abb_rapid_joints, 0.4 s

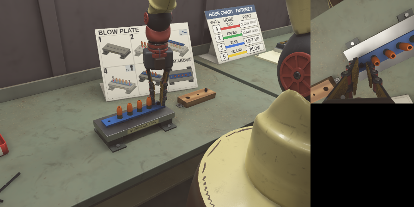R joints 31 22 37 88 0 32 -166, 509 -291 951, 0 0 -100, 71 70 0, 19. Torso joints 338. Base. Camera 34 384 1392, 51 -71 -49, -81 -58 0
MoveAbsJ [31.3,22.1,36.8,88.4,-0.1,32.5,-166.0], vmax, fine, tool0;
g_MoveTo 19.5;
Set_torso [338.4];
Set_base [0.0,0.0,0.0];

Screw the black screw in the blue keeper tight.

MoveAbsJ [31.3,22.0,37.0,88.6,-0.3,31.9,-167.9], vmax, fine, tool0;
